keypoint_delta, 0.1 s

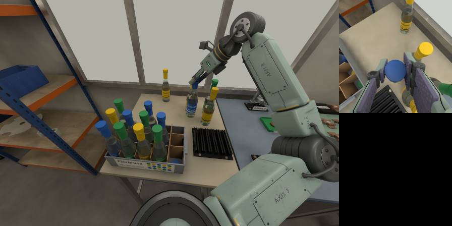R 118 240 495, -42 82 39, 69 1 72, 29. Base. Head 6 42. Camera 508, 0 67 74, 100 0 0

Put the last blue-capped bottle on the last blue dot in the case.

R498452486515500516473500476 B500500500 E500500
